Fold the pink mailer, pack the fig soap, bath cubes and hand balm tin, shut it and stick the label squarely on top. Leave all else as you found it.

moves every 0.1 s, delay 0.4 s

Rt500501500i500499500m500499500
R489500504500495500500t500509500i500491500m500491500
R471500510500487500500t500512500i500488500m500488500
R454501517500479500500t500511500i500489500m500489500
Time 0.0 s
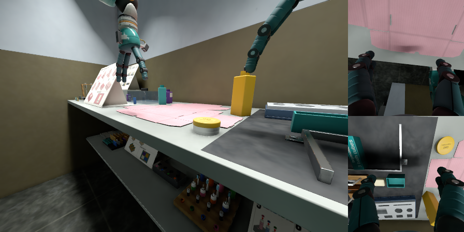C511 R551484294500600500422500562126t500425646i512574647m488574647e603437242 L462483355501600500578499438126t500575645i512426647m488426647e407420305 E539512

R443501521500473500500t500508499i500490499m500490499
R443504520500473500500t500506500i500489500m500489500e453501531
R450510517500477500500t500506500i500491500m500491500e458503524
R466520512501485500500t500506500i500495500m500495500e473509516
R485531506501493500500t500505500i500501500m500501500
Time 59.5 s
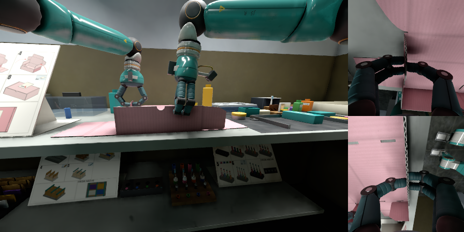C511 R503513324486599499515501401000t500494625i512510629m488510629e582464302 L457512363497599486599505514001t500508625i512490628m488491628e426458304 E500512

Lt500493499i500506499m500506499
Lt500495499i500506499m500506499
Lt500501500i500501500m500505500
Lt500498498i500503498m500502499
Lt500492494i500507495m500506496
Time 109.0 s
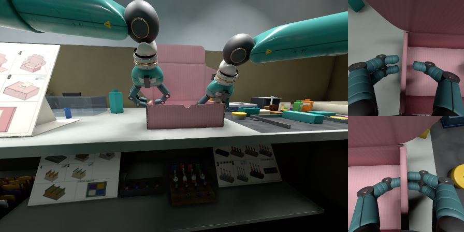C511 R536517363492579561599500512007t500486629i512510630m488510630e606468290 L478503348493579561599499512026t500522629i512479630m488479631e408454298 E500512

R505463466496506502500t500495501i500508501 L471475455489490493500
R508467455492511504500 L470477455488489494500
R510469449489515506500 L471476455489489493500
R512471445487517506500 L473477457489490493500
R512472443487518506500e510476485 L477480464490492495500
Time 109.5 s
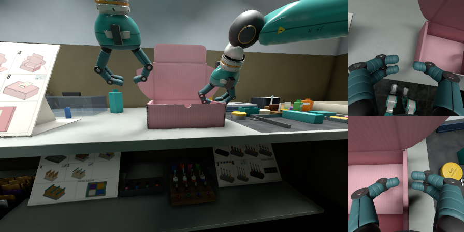C511 R537504355493579560599501510027t500476629i512520630m488521630e610459287 L465488325495589546595491528026t500522629i512479630m488479631e393444286 E500512

R512472443487518507500 L481485472492494496500
R512473444486518507500 L490492484495496497500
R512474445486517506500 L497497495
R511477453488515505500
R508482463491512504500
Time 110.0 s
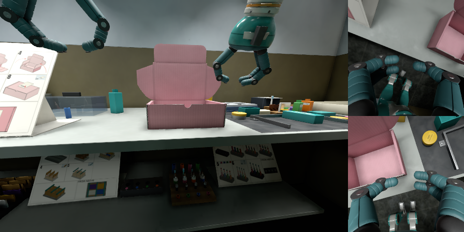C511 R544488325499589545597511480030t500476630i512523631m488523630e616447279 L451476303499596529588487546026t500522629i512479630m488479631e380439271 E500512

R504490479494507503500
R501497493497502501500
R500500500
hold
Lt500501500
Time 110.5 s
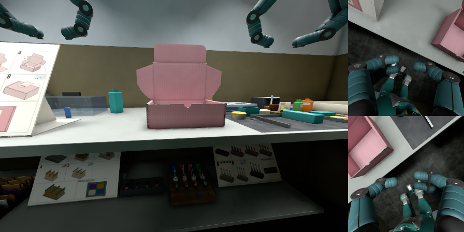C511 R549476300500596528587514453030t500476630i512523631m488523630e620441271 L450475300500597526587487548026t500522629i512479630m488479631e379439270 E500512

Lt500506507i500494506m500495506
Lt500521515i500478515m500478515
Lt500539517i500459517m500459517
Lt500543509i500455509m500455509
Lt500532501
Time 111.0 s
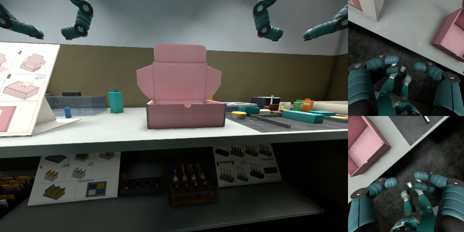C511 R550476300500597526587513452030t500476630i512523631m488523630e620441271 L450475300500597526587487548028t500523631i512478632m488478632e379439270 E500512

Lt500516498
Lt500507499i500495499m500495499
hold
Rm500500501
Rt500494506i500506506m500506507
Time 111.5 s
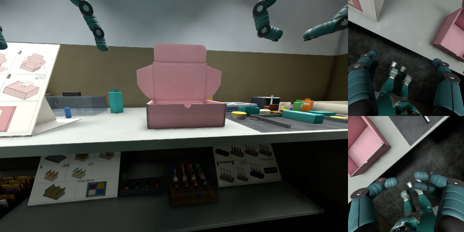C511 R549476300500597526587513452030t500476630i512523631m488523630e620441271 L450475300500597526587487548126t500573646i512428647m488428647e379439270 E500512

Rt500480514i500522514m500521515
Rt500463516i500539516m500539516
Rt500462510i500543509m500542509
Rt500472503
Rt500483498m500514498
Ri500504499
hold
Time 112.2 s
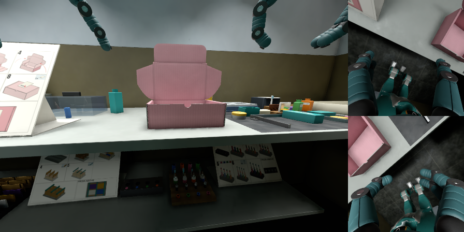C511 R549476300500597526587513452087t500449646i512552647m488553647e620441271 L450475300500597526587487548126t500575646i512426647m488426647e379439270 E500512

Rm500501500
B500499500
B501497500
B501494501
B502491501
